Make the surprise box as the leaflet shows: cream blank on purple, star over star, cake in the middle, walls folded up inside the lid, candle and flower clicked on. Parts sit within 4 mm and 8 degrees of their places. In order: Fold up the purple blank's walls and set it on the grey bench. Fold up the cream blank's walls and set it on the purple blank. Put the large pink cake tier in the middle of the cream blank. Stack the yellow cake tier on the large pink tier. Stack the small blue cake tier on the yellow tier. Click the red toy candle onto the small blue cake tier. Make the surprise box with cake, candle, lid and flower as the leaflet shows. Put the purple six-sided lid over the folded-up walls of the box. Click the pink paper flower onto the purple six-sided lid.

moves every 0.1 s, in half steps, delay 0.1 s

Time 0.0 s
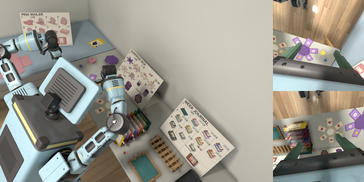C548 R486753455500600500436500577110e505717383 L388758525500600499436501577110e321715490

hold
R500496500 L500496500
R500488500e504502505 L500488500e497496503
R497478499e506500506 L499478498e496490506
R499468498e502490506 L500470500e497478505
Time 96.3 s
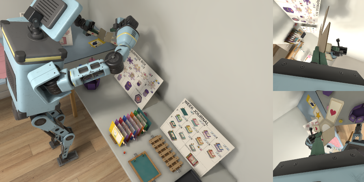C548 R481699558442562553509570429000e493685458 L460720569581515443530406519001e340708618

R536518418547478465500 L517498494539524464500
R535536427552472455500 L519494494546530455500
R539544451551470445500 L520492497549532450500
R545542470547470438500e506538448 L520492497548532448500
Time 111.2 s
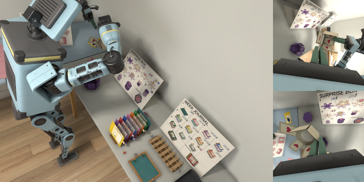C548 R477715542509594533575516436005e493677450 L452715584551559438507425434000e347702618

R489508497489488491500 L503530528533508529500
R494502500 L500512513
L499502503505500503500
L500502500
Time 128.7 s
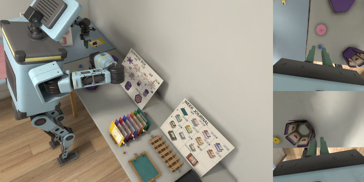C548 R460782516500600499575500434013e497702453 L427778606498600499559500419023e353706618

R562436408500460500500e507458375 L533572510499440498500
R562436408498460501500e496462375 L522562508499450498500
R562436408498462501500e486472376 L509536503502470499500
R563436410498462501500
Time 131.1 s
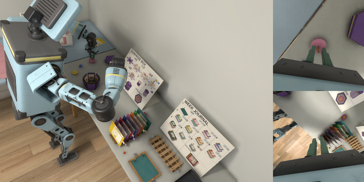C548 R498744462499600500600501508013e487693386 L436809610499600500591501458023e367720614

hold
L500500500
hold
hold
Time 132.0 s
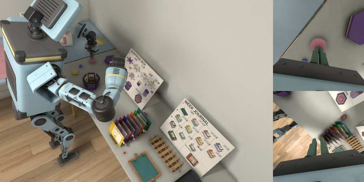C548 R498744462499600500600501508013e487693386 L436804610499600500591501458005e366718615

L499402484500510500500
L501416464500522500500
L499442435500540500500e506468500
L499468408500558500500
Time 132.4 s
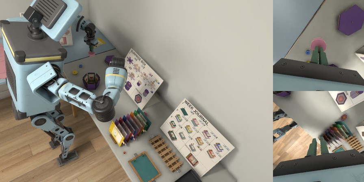C548 R497744462499600500600501508013e487693386 L436784606500600500587500450005e362710616

L497486391500568500500
L498496380500574500500
L499498376500576500500
L499500376500576500500
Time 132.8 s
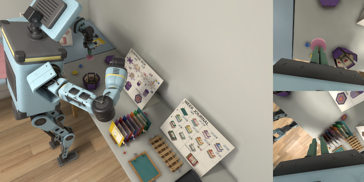C548 R497744462499600500600501508013e487693386 L436780583500600501552501415005e368707615

L497500377497576499500e566498476
Re498494501 L497502383497572499500e568496471
L497502402500562500500
L497504421500550500500
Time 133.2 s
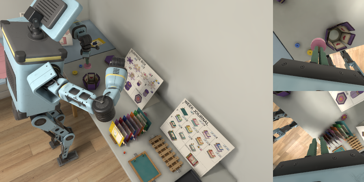C548 R497744462499600500600501508013e487693386 L435780557500600500497500400005e382707610

L497514435497546499500
L500520449497544499500
L499514471500526500500
L499504490500508500500
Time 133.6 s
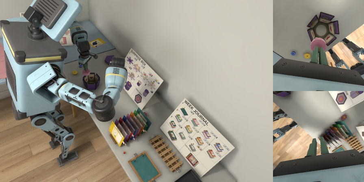C548 R498744462499600500600501508013e486692386 L435783542500600500460500408005e392709604

hold
hold
L520502496
L537506490
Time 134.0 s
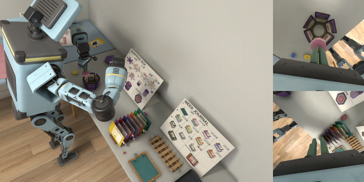C548 R497744462499600500600501508013e486692386 L435783541500600500457500410005e393710603

L547514484
L547526484
L530550490
L509570497
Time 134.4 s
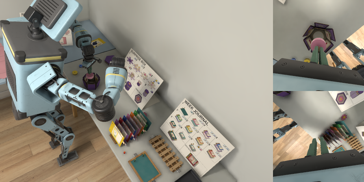C548 R498744462499600500600501508013e486692386 L444787538500600500457500410005e400712598

L500576500e503538491
L500568500
L502552499
L500536500
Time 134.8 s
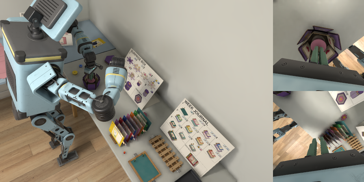C548 R497744462499600500600501508013e486692386 L446802537500600500457500410005e401721595

L498518501
L498506501
hold
hold
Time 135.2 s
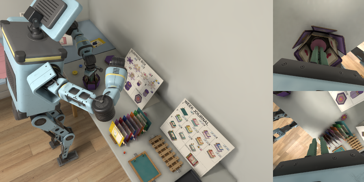C548 R497744462499600500600501508013e486692386 L445807537500600500457500410005e401724594

L502508499
L502514499
L499510498
hold
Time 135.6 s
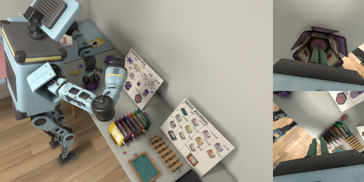C548 R498744462499600500600501508013e486692386 L446809537500600500457500410005e401725594

L499502498
hold
L500502500498498501515
hold
hold
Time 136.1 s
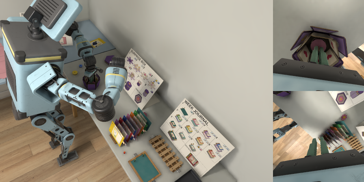C548 R498744462499600500600501508013e486692386 L446809537500600500457500410013e401725593

hold
L500496500
L500482500
L500464500
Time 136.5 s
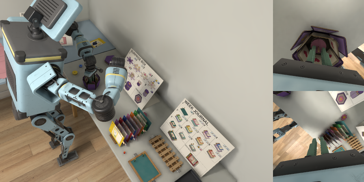C548 R498744462499600500600501508013e486692386 L446808537500600500457500410020e401725594

L500444500
L497428503500504500506
L479432518500516500500
L452448533500528500509e461454540
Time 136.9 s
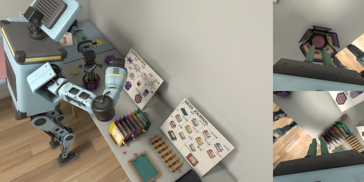C548 R498744462499600500600501508013e486692386 L445795538500600500455500411026e401718596

L430472549502540499500
L417490559502550499509
L410500564500556500500
L410502564500556500507
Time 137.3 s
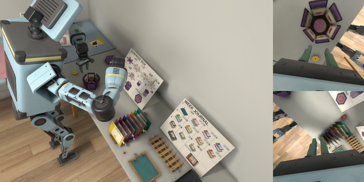C548 R498744462499600500600501508013e486692386 L429790549500600500428500430044e388711607

L417508559503554501500e408482539
L427516552503552501505e418486527
L439530544502552499500e432500518
L452544533500550500500e449510513
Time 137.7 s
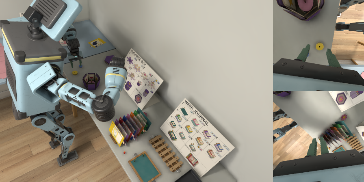C548 R497744462499600500600501508013e486692386 L411792561500600500406500465056e367708615

L471546520501540502500
L491536509502526499500
L498522501500512500500
hold
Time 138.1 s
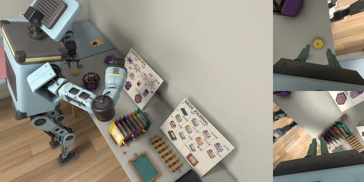C548 R497744462499600500600501508013e486692386 L405801565500600500400500491056e360711617

hold
hold
L501520504
L501540508502500499500
L500558506
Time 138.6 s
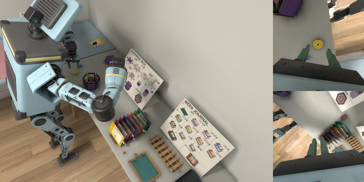C548 R497744462499600500600501508013e486692386 L405803565500600500400500491056e361712617

L502566506
L499558504
L501538502
L500518500
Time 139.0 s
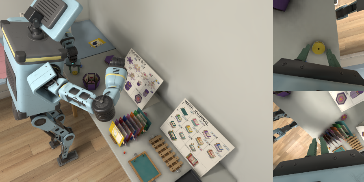C548 R498744462499600500600501508013e486692386 L405816566500600500400500491056e363720615

hold
hold
L500500500500500500495
hold
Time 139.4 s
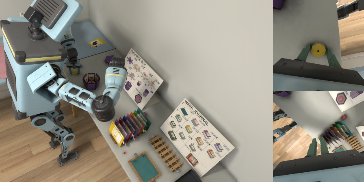C548 R498744462499600500600501508013e486692386 L405818566500600500400500491056e363721615

L500500500500500500495
L500500500500500500495
L500500500500500500495
L500500500500500500495
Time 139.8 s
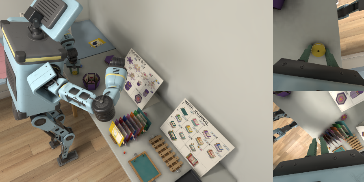C548 R498744462499600500600501508013e486692386 L405818566500600500400500491044e363721615

L500500500500500500495
hold
L500500500500500500495
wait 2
L500478500
L500452500
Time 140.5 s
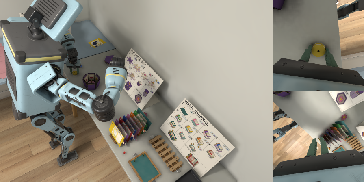C548 R498744462499600500600501508013e486692386 L405818566500600500400500491043e363721615

L500424500
L504404499500498500500
L515402487501488502500
L531418473501474502500
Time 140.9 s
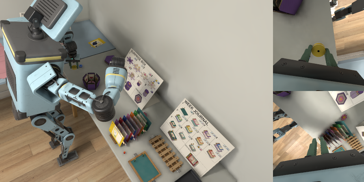C548 R497744462499600500600501508013e486692386 L406800566501600500401501489043e359713617

L557446456499456503500e571480485
L579472440498440501500e600496471
L592488429500430500500
L592498427498428501500
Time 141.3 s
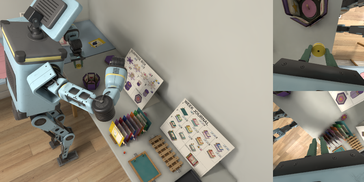C548 R498744462499600500600501508013e486692386 L420789555500600501412500453043e373708614

L578504438498436501500
L562508452499446498500
L551516462499450498500
L540524470500454500500
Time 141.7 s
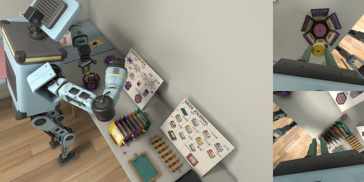C548 R498744462499600500600501508013e486692386 L437791543500600501442500418043e392714603

L522518484500472500500
L507506496
hold
hold
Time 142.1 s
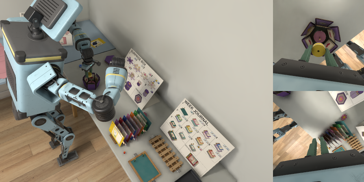C548 R498744462499600500600501508013e486692386 L441794540500600501457501410043e397718599

L509508495500500500500e508498493
L518520490
L519528487
L516532491
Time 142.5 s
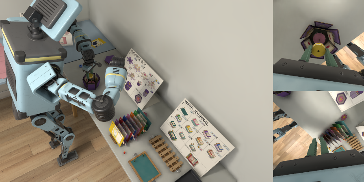C548 R498744462499600500600501508013e486692386 L443797538500600501457501410043e399718598

L511528494
L505524496
L502514499
L500504500
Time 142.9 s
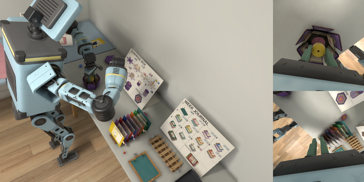C548 R497744462499600500600501508013e486692386 L445802537500600501457501410043e401722595

hold
hold
L500506500
L500514500
L500522500
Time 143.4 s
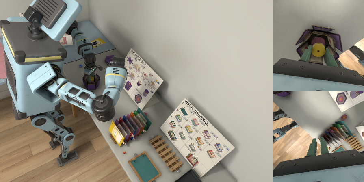C548 R497744462499600500600501508013e486692386 L445803537500600501457501410043e401723595

L500526500
L500530500
L502532499
L500528500
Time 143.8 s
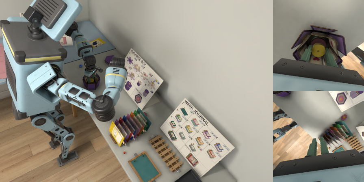C548 R498744462499600500600501508013e486692386 L445809537500600501457501410043e401726593

L500520500
L500510500
hold
hold
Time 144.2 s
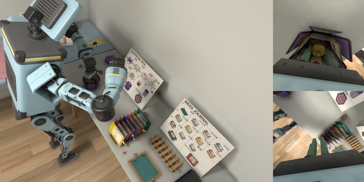C548 R497744462499600500600501508013e486692386 L445813537500600501457501410043e401729592

L500504500498500501510
hold
hold
hold
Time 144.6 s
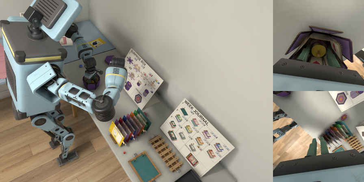C548 R498744462499600500600501508013e486692386 L445813537500600500457500410053e401729593

L499490498
L500472500
L500448500
L501428502e503454514
